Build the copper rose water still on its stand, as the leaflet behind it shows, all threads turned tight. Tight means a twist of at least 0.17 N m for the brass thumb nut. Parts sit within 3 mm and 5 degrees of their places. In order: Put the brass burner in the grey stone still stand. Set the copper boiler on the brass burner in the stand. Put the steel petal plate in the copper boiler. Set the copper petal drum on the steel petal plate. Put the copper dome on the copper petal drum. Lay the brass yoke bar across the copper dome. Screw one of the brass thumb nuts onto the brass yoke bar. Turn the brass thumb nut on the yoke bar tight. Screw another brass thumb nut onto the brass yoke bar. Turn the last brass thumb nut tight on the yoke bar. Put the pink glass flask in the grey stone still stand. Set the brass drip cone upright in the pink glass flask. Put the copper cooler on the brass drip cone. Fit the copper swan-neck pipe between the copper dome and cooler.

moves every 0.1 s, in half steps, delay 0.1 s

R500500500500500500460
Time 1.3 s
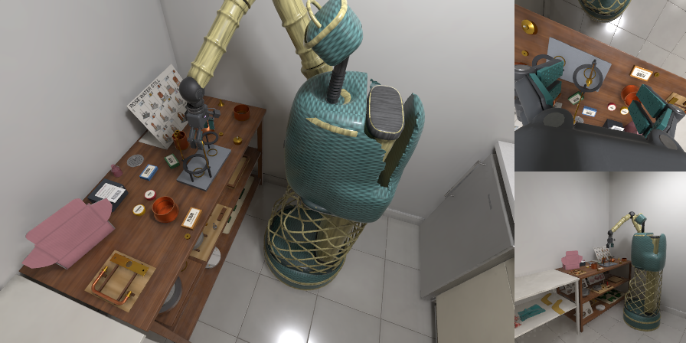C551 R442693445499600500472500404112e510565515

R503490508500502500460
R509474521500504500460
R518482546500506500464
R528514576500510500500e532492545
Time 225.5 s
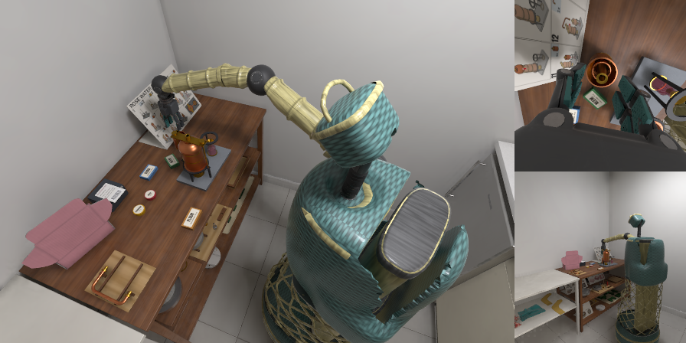C551 R391733512500600500593500462058e503650479

R501542498
R501528498
R501518498
R500512500
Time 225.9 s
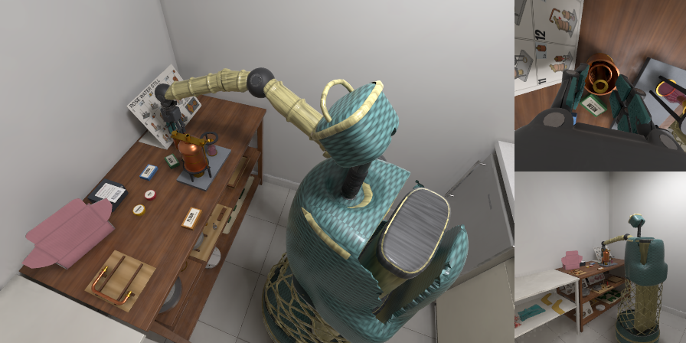C551 R391743511500600500593500462048e503653480

R500506500
hold
hold
R500500500500500500460
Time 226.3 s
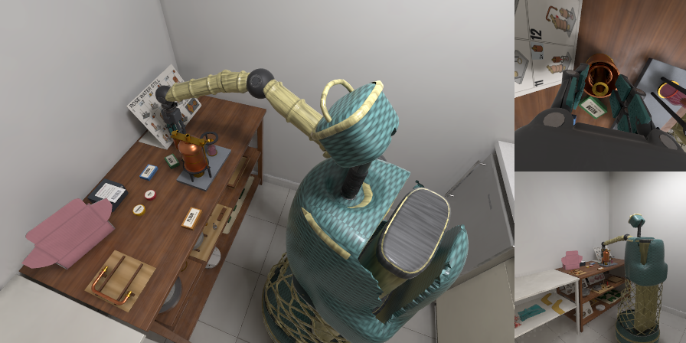C551 R391744511500600500593500462048e503654480

R500500500500500500460
R501500498500500500460
R501498498500500500473
hold
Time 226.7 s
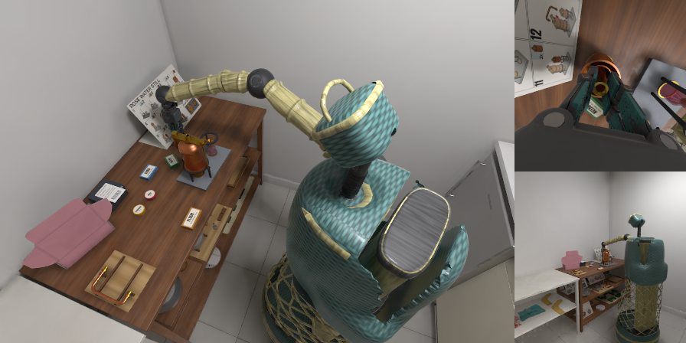C551 R391744511500600500593500462020e503654480

hold
hold
hold
R500472500500496500500
R503444499500492500500
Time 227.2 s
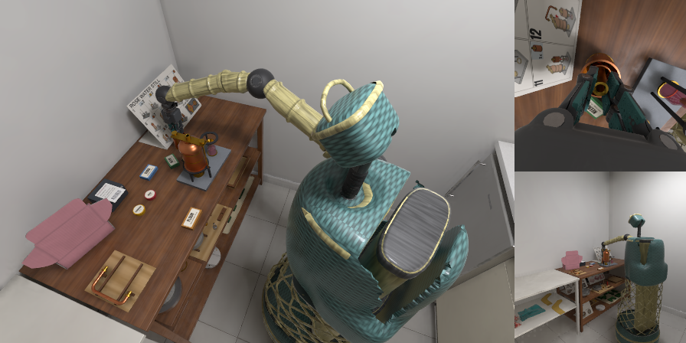C551 R391744511501600500593499463020e503654480

R510414496500486500500e521446496
R521398491500480500500
R534396486500474500500
R549406481500472500500
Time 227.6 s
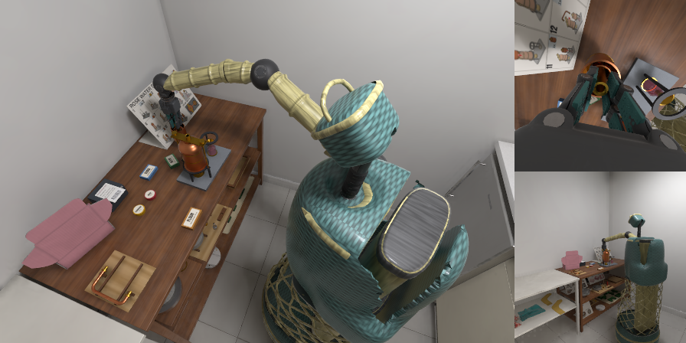C551 R395723509500600500597500477019e509640481

R564418474500470500500
R577426470498468499500
R585438465498466499500
R590448465498466499500
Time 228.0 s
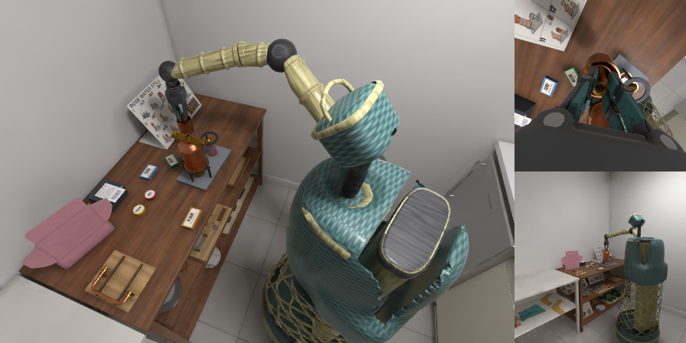C551 R411708503500600501600500500019e527624486

R592454464498468499500
R592458464498468499500
R585478465498466499500
R575504468499466497500
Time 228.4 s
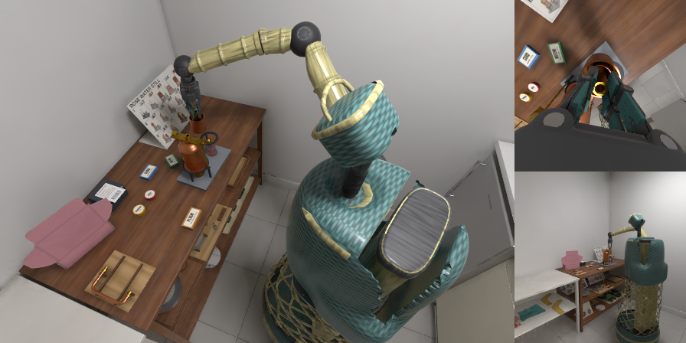C551 R428701497499600501598501522019e543616490

R547526480499476497500e537496515
R521534491498486499500e512506509
R506528496498492499500
R501518498500496500500
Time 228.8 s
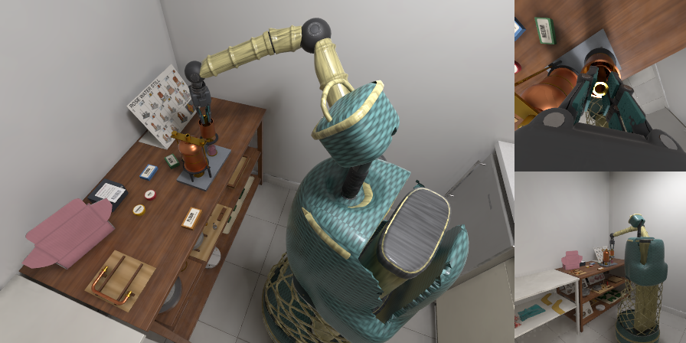C551 R437707493500600500593500537019e552615494

R501508498
R501506498
R501502498500498500500
hold
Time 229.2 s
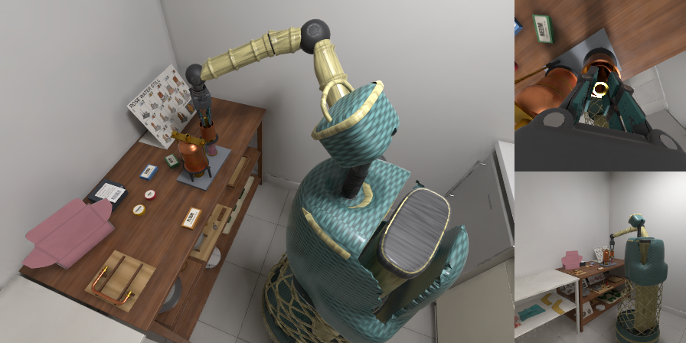C551 R437709493500600500592500538019e552615494

hold
hold
hold
R500498500
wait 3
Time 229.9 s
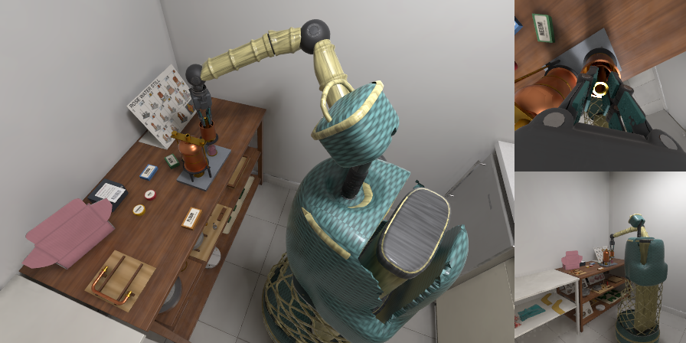C551 R437709493500600500592500539019e552616494

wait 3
R500502500
R500508500
R500510500
R500510500
R499512497
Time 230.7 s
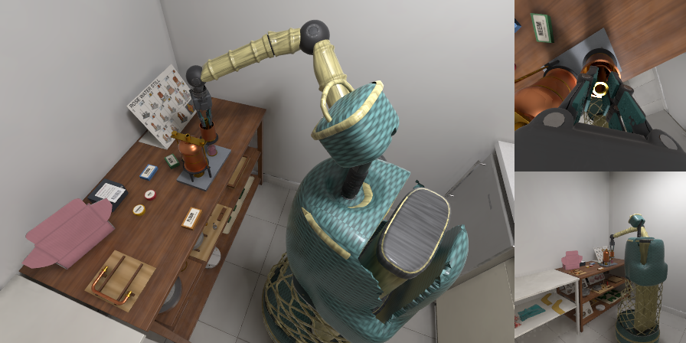C551 R437711493500600500592500539019e551616494

R499512497
R500508500
hold
hold
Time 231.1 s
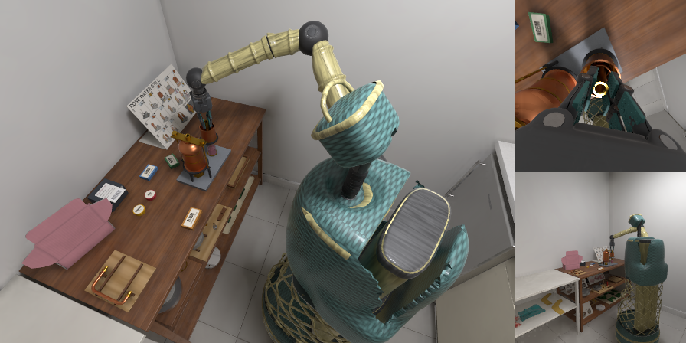C551 R437713493500600500592500539019e551617495

R500504500500500500518
hold
hold
hold
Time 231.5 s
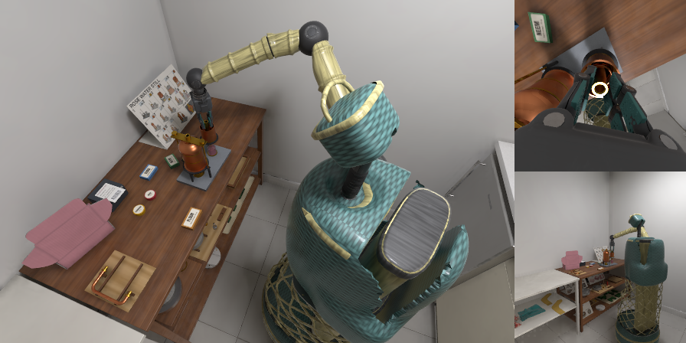C551 R437713493500600500592500539038e551617495

R501486498
R501464498
R500436500
R500414500
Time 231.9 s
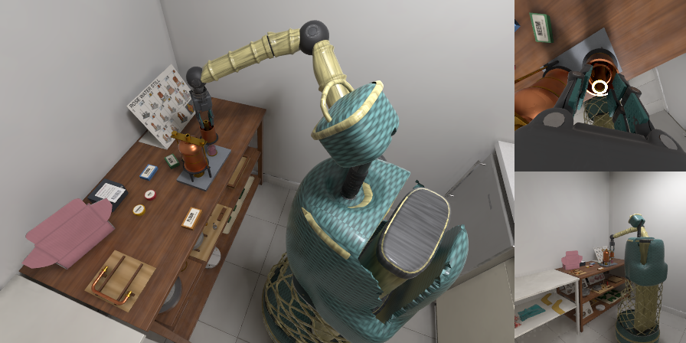C551 R437710493500600500592500539038e552616494

R500408500
R498412499
R498428499
R500448500
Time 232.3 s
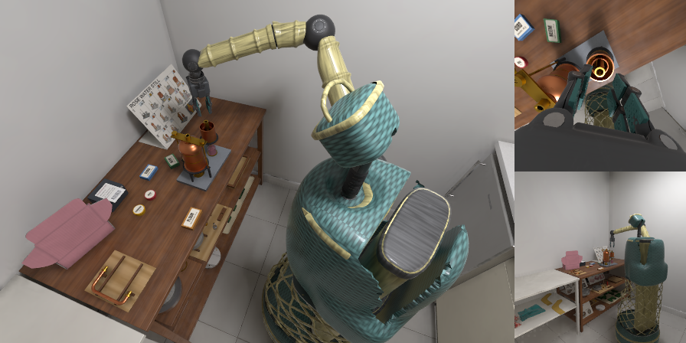C551 R437689493499600500592501539038e555609490

R501468498
R500480500
R498488499
R498492499
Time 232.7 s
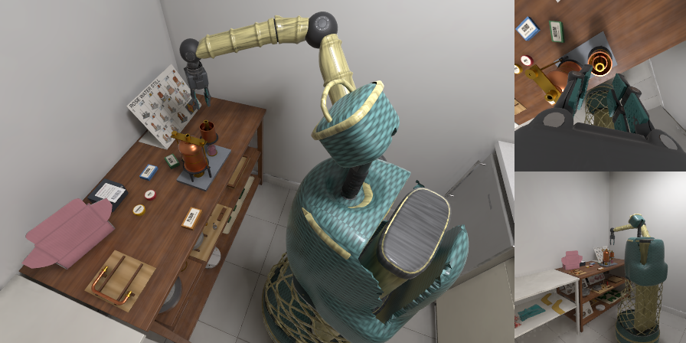C551 R437683493500600500592500539038e556608489

hold
hold
R501500498
hold
hold
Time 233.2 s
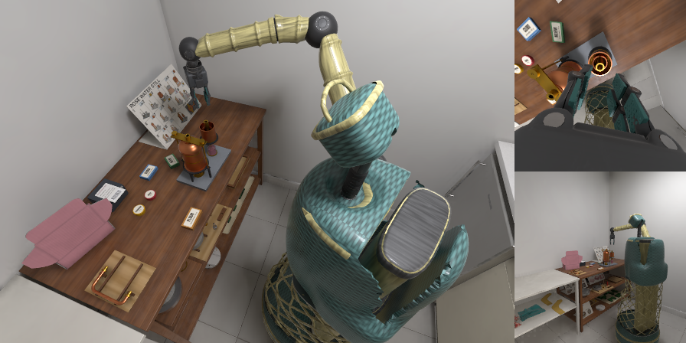C551 R437682493500600500592500539038e556607489

B499500499
B498500495
B496500490
B493500484
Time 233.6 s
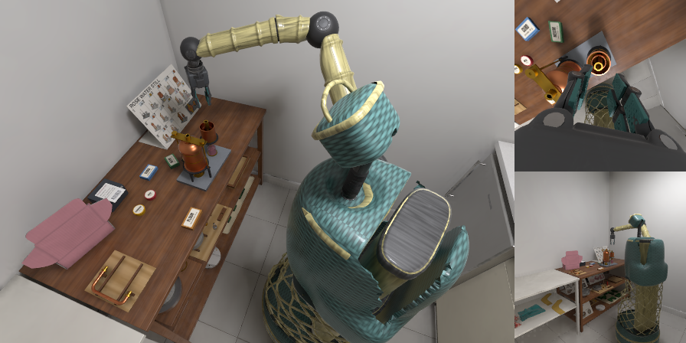C551 R438682494500600500593500538038e557607489

B491500478
R503496499 B489500473
R502498501 B486500468
B484501462
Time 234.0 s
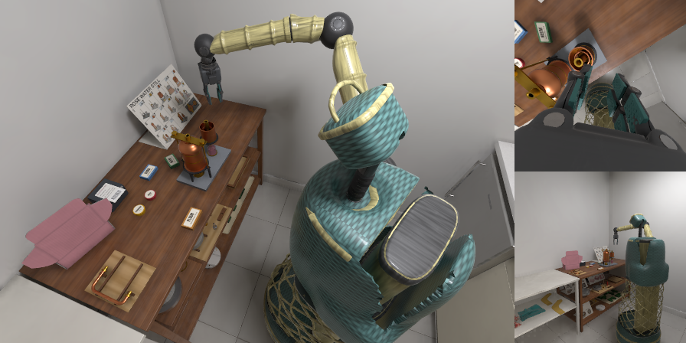C551 R455682501500600500595500530038e574607486

R503498499 B482501457
B480501453
B478501449
R501498498 B477501444
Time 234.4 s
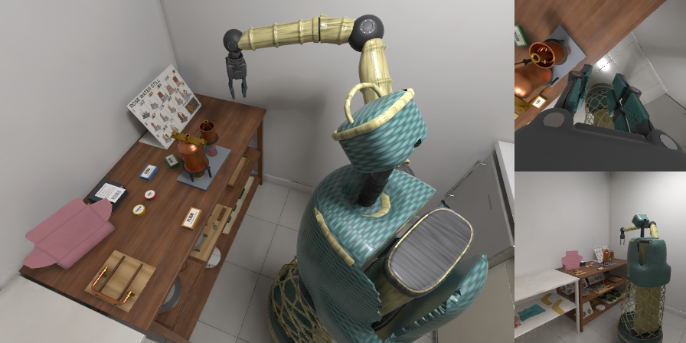C551 R485682510500600500599500516038e600607478

R503498499 B475501439
R503498499500502500500 B473502436
B471502432
R501498498 B470502430
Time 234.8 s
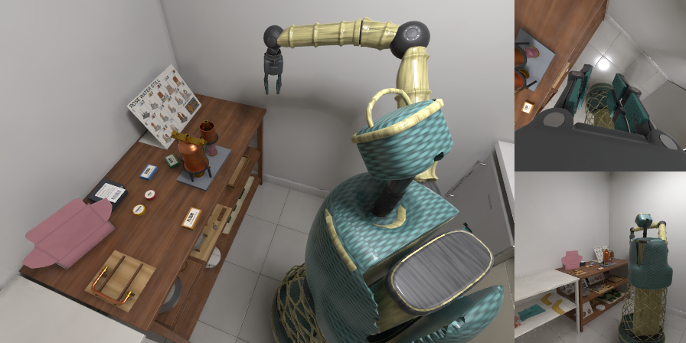C551 R528682516500600500600500496038e635607462

B469502427
B467502424
B466503421
B466503418
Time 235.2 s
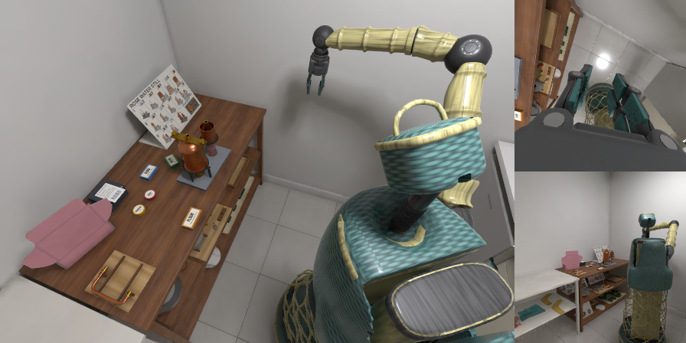C551 R572682512500600500597500476038e661607442

R501498498 B465503417
B465503418
B464503415
B464503415
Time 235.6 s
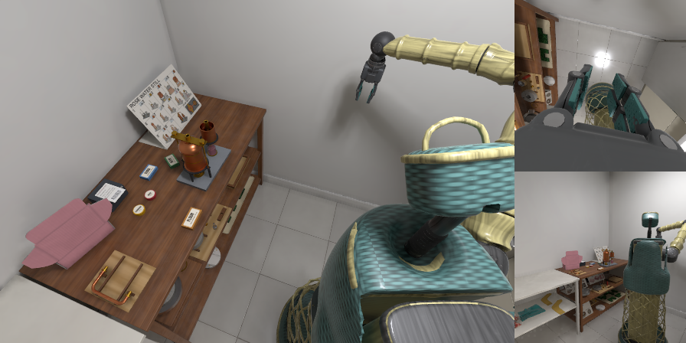C551 R626682495500600500588500453038e694607405

B463503414
B463503414
B464503414
B465503416
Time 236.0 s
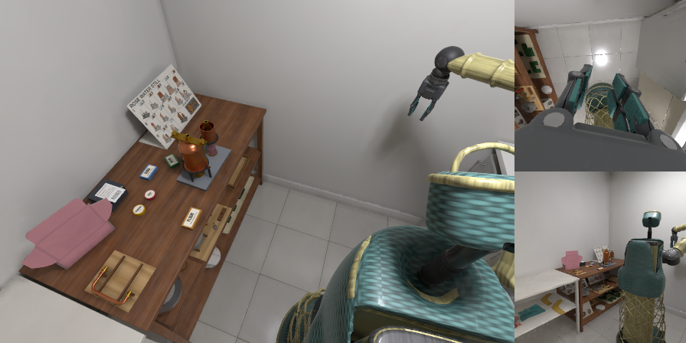C551 R674682464500600500573500431038e717607360

B465503417
B465503419
B466503419
B467503422
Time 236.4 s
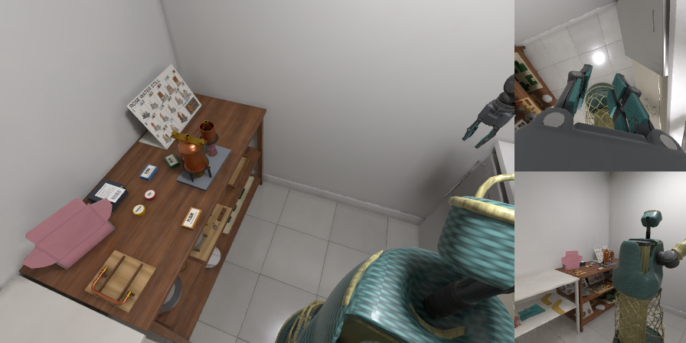C551 R712682423500600500553500415038e727607311

B468503426
B469503428
B471503431
R497498501 B472503435
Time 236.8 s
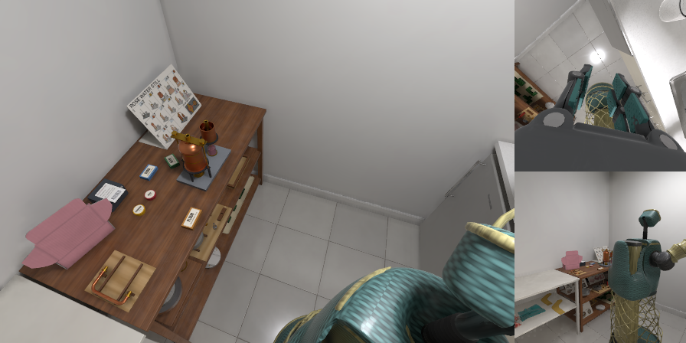C551 R736682379500600500533500405038e726607266

B474502440
B476502445
B477502448
R499500502 B479502451
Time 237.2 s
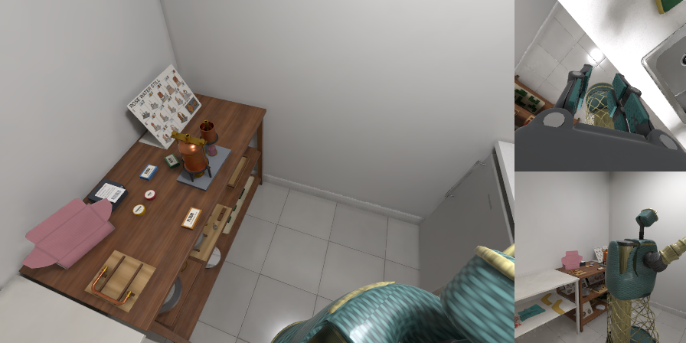C551 R748682340500600500515500401038e716607230

B482502457
B483502461
R500502506 B485501467
B488501473
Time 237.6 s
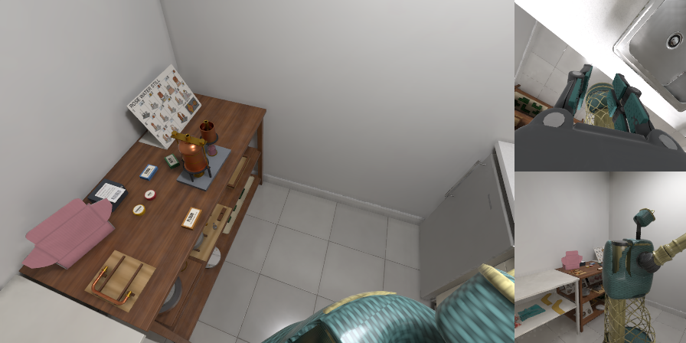C551 R752682311500600500501500400038e705607205

B490501476
B492501480
B495501486
R499500504498498499500 B497501491
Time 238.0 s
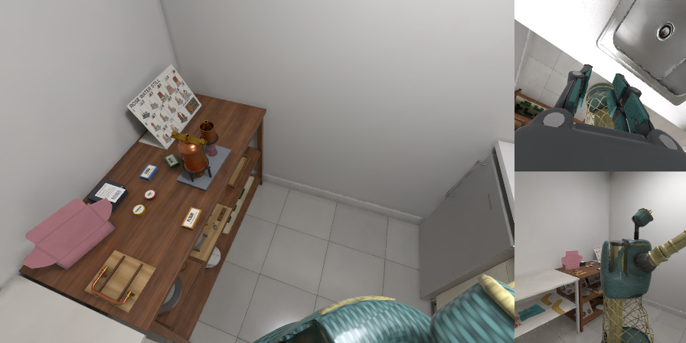C551 R752682298500600500495500400038e698607193

hold
R499500504500500500500 B500501501
B501501507
B500501513
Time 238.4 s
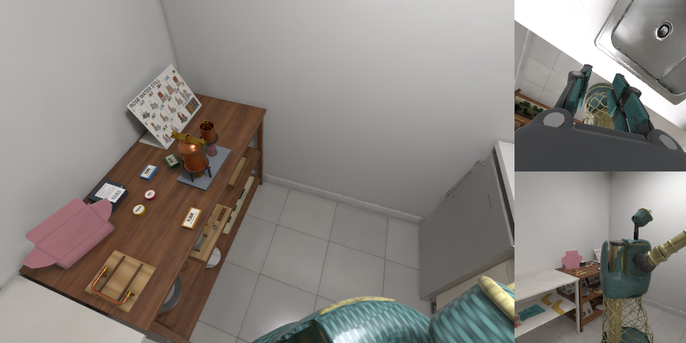C551 R751682299500600500496500400038e697607193

B500501519
B500501526
R499500504 B500501531
B500501536
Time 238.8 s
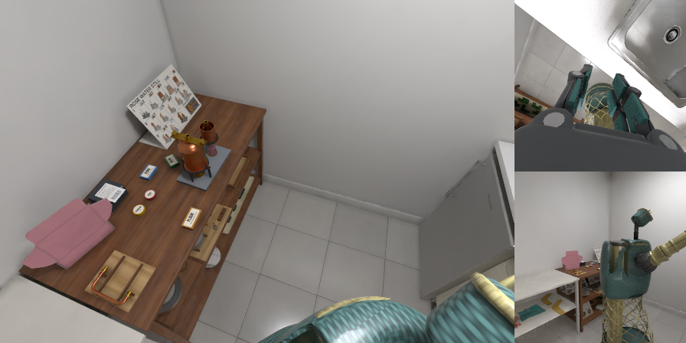C551 R746682313500600500503500400038e700607203

B500501541
B500501546
B500501551
R499500504 B499501556
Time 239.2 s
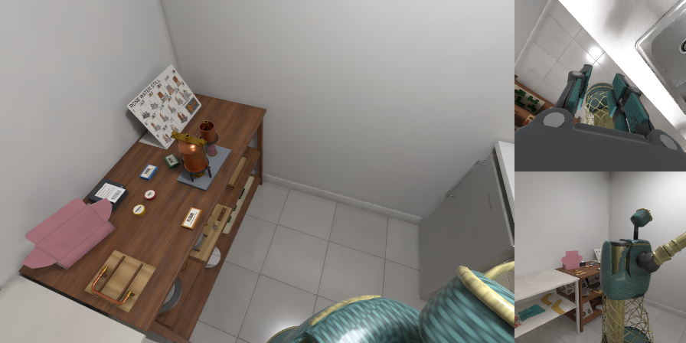C551 R737682335500600500515500401038e704607217

B499501559
B500501564
B500501568
B499501570
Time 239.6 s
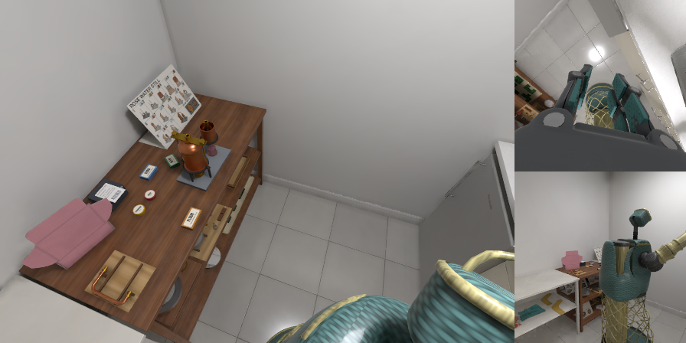C551 R713682371500600500535500406038e705607252

R498498499 B499501574
B499501578
B498501580
R497500501 B498502581
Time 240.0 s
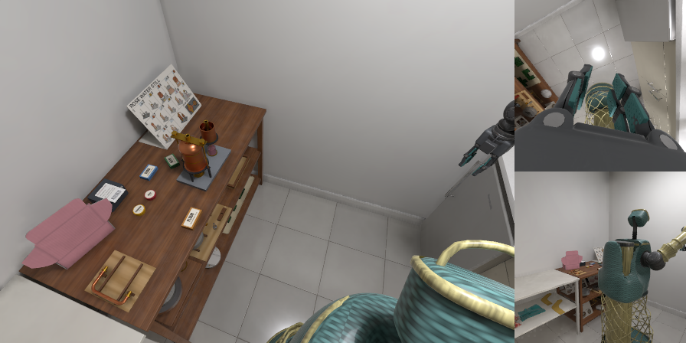C551 R684682399500600500553500415038e701607277

B499502584
B499502585
B498502586
B498502587
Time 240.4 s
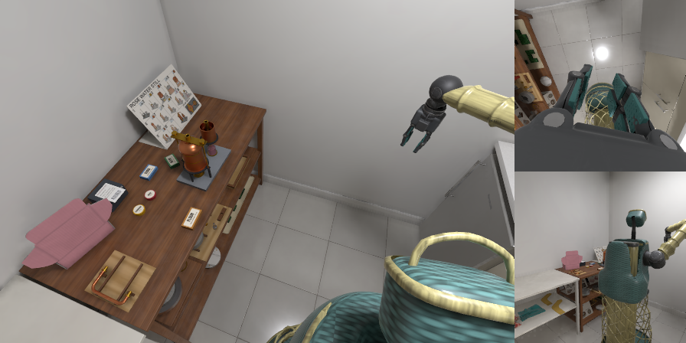C551 R640682426500600500573500431038e687607312

B499502588
B499502587
R497502501 B499502586
B499502585
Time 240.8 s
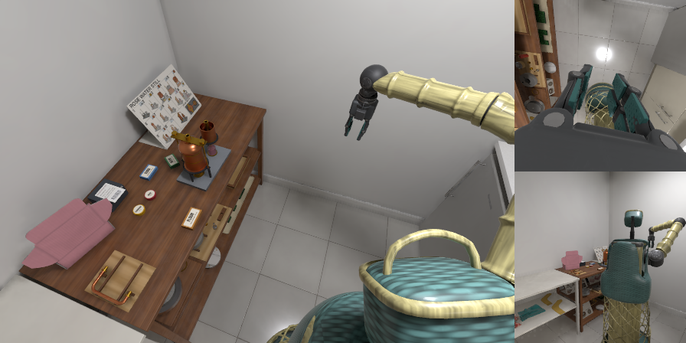C551 R582682443500600500590500456038e657607350

B499502584
B499502582
B499502581
B499502578
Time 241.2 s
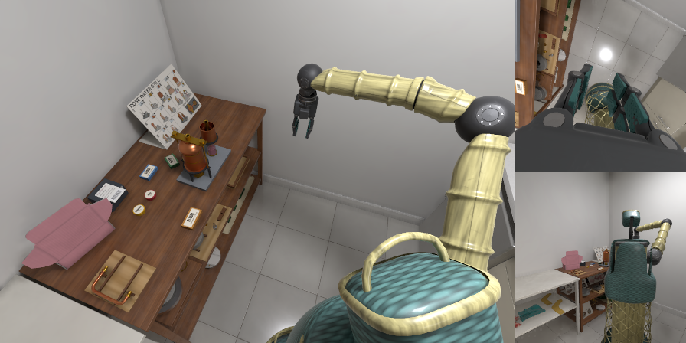C551 R537682443500600500597500476038e635607367

R501498498 B499503576
B500503573
B500503569
R500500500 B499503564
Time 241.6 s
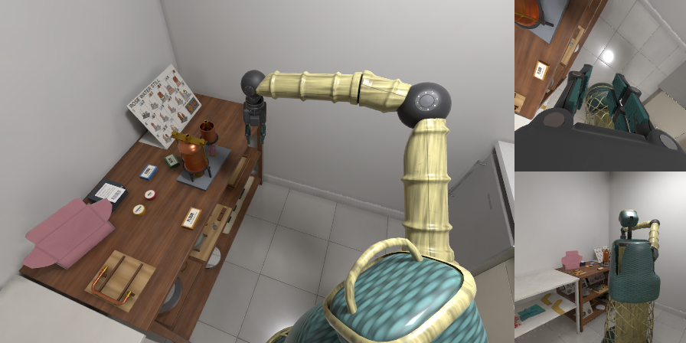C551 R492682433500600500600500499038e603607381

B499503562
B499503559
B499503554
B499503549
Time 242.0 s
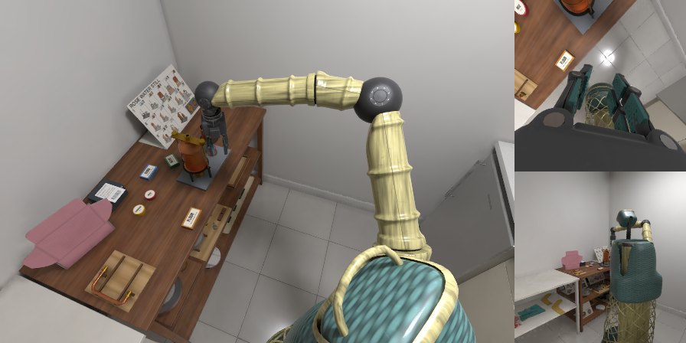C551 R458682419500600500599500517038e576607388

R503498499 B499503544
B499503539
R502500501 B498503534
B498503528
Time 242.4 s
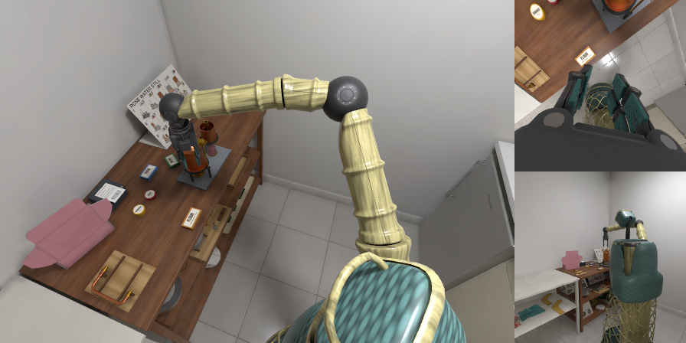C551 R436682405500600500596500529038e556607389

B498503524
B498503518
R502500501 B498503512
B498503506
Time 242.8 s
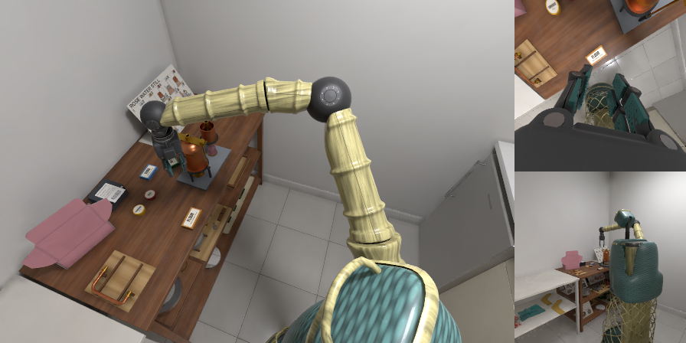C551 R425682397500600500593500536038e544607389

hold
hold
hold
B500500500
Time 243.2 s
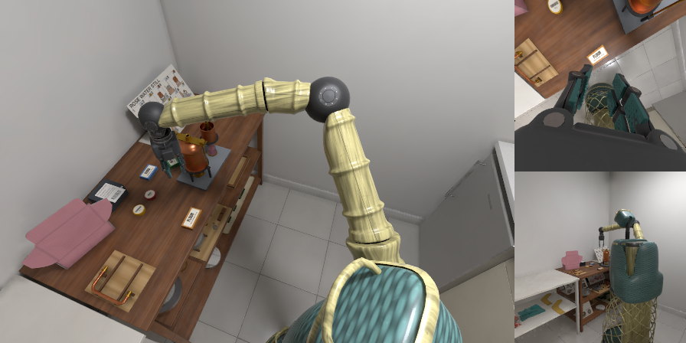C551 R425682396500600500593500536038e544607389

hold
hold
hold
hold
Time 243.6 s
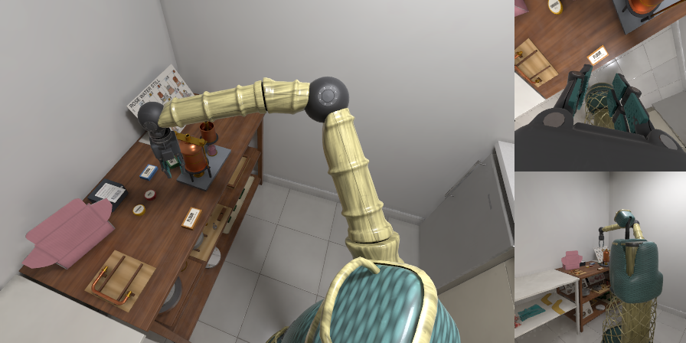C551 R425682396500600500593500536038e544607389

hold
R485514483500496500520
R470528462500490500500
R454542443500484500500
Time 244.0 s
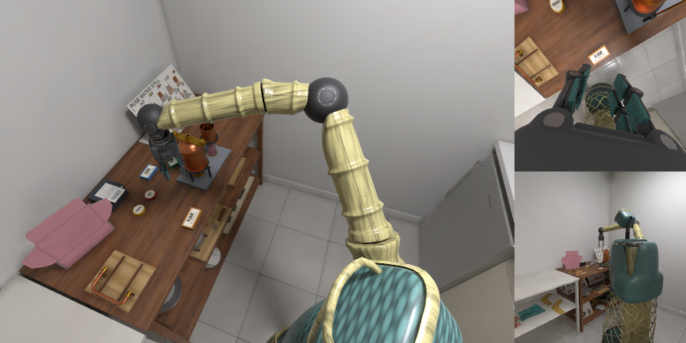C551 R424684394500600500592500538052e543608389

R443552432500482500500
R440554429500482500500
R440554429500482500500
R443554428500480500500
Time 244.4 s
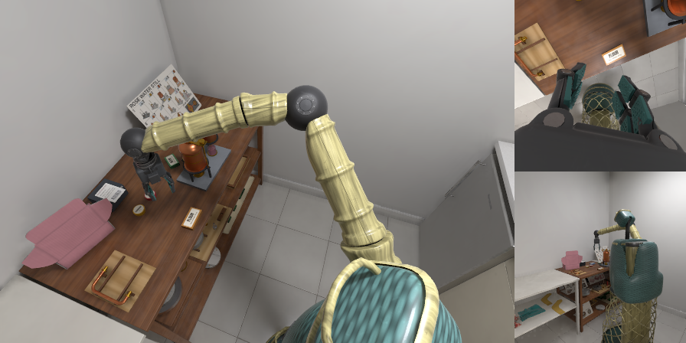C551 R411695380500600500587500550058e530611386

R443554428499480502500
R442554429499480502500
R442554429499482502500
R441556427499482502500
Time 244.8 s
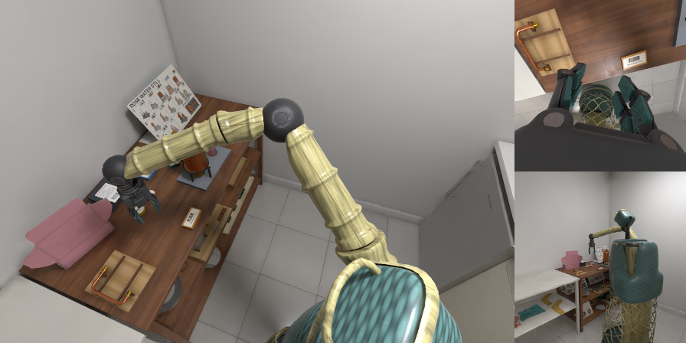C551 R399707364501600500578500562058e515617381

R442554429500482500500
R442554429500480500500
R442554429499480502500
R442554429501480503500
